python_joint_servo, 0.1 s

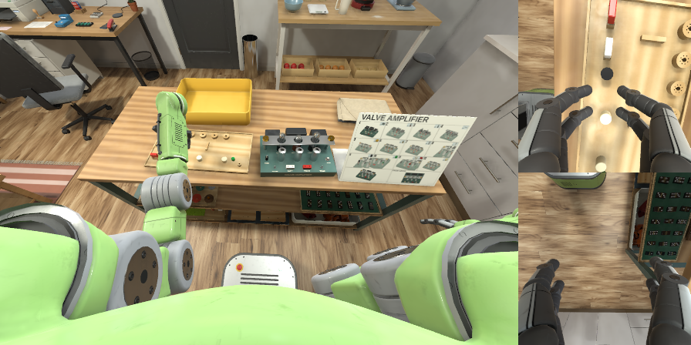R joints 71 -12 72 57 112 158 39, 217 -594 869, 0 0 -100, 100 3 0, 126, tips 18 -74 147, 18 74 147, -18 74 147, -18 -74 147. L joints 13 8 71 24 124 124 -56, 573 367 864, 1 23 -97, 100 4 2, 35, tips 18 25 147, 18 -26 146, -18 -26 147, -18 26 146. Torso joints 649. Base. Camera 101 2 1480, 52 2 -86, 4 -100 0
right.servo_j([1.241, -0.208, 1.250, 0.989, 1.949, 2.750, 0.677])
right.gripper.move(0.126)
right.move_thumb(0.018, -0.074, 0.147)
right.move_index(0.018, 0.074, 0.147)
right.move_middle(-0.018, 0.074, 0.147)
right.move_ring(-0.018, -0.074, 0.147)
left.servo_j([0.224, 0.148, 1.244, 0.410, 2.161, 2.157, -0.982])
left.gripper.move(0.035)
left.move_thumb(0.018, 0.025, 0.147)
left.move_index(0.018, -0.026, 0.146)
left.move_middle(-0.018, -0.026, 0.147)
left.move_ring(-0.018, 0.026, 0.146)
torso.move(0.649)
base.move(0.000, 0.000, 0.000)

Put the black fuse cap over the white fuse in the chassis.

right.servo_j([1.241, -0.207, 1.249, 0.989, 1.950, 2.749, 0.678])
left.servo_j([0.255, 0.175, 1.170, 0.411, 2.193, 2.060, -1.022])
left.move_thumb(0.018, 0.026, 0.147)
left.move_ring(-0.018, 0.026, 0.147)
